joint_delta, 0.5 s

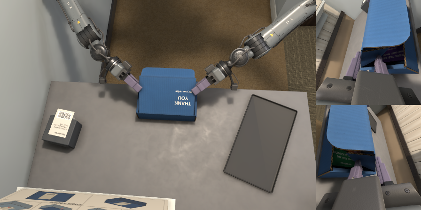R joints 69 58 -92 99 -6 12 5, 602 -140 919, 50 79 -34, 52 4 85, 34. L joints 72 54 -99 106 0 -3 9, 589 91 919, 58 -74 -34, -53 -2 -85, 35. Torso joints 349. Base. Camera 1019 52 1903, -33 -10 -94, -13 99 -6

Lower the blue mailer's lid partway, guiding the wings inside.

R513502486488503518512499 L500508504494496516504499 B500500500
